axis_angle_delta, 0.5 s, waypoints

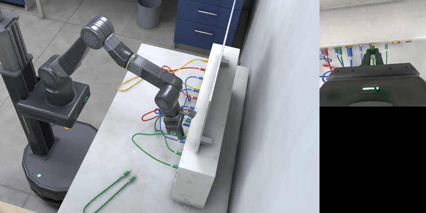R 732 -181 1009, 36 0 -93, 0 -100 0, 12. Base. Camera 805 -1040 2190, -13 64 -76, 96 27 6

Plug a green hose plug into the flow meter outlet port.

position: -0.3 0.0 0.2; rotation: -0.10 1.00 -0.02 0.3; gripper: 2.5
base: 0.0 0.0 0.0
